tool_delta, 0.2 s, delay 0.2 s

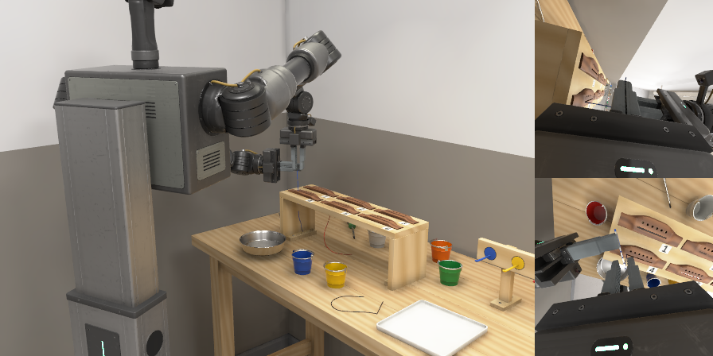R 92 467 1842, 0 100 0, 93 0 -35, 14. L 96 484 1883, 94 0 -35, 0 -100 0, 0. Base. Camera 726, -1 27 96, 100 2 0

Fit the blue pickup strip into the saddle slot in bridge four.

R500501505500500500500 L500500500500500500499 B500500500
